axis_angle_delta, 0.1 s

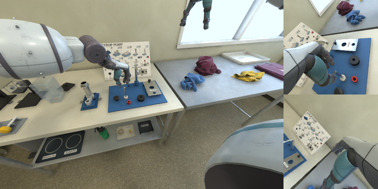R 600 -620 411, 0 0 -100, 100 0 0, 119, tips 21 -14 152, 30 130 154, 6 130 155. L 685 -206 134, 0 0 -100, -42 91 0, 29, tips 22 -33 153, 34 -83 155, 9 -82 154. Base. Camera 220 -45 479, 62 -40 -68, -54 -84 0

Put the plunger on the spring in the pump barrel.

right position: 0.0 0.0 0.0; thumb: 0.0 0.0 0.0
left position: 0.0 0.0 -0.4; gripper: 2.8; thumb: 0.0 -0.1 0.0; index: 0.0 0.1 0.0; middle: 0.0 0.1 0.0
base: 0.0 0.0 0.0
